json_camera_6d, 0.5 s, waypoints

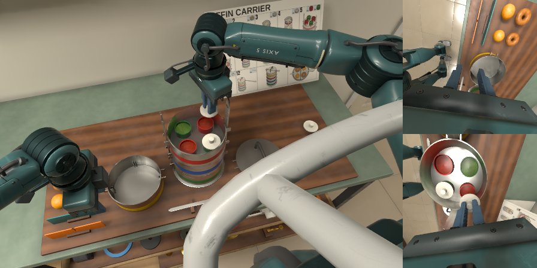R 20 -71 664, 2 55 83, -52 -71 48, 12. L -223 142 574, 2 55 84, -23 -81 54, 36. Base. Camera 748, -2 -55 -83
{"right": {"position": [0.020, -0.071, 0.664], "rotation": [-0.853, 0.445, -0.271, -0.521, -0.706, 0.480], "gripper": 0.012}, "left": {"position": [-0.223, 0.142, 0.574], "rotation": [-0.973, 0.205, -0.108, -0.231, -0.810, 0.539], "gripper": 0.036}, "base": [0.000, 0.000, 0.000]}

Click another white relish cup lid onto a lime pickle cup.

{"right": {"position": [0.011, -0.060, 0.663], "rotation": [-0.830, 0.472, -0.296, -0.557, -0.689, 0.463], "gripper": 0.000}, "left": {"position": [-0.223, 0.142, 0.574], "rotation": [-0.973, 0.206, -0.107, -0.231, -0.810, 0.539], "gripper": 0.036}, "base": [0.000, 0.000, 0.000]}
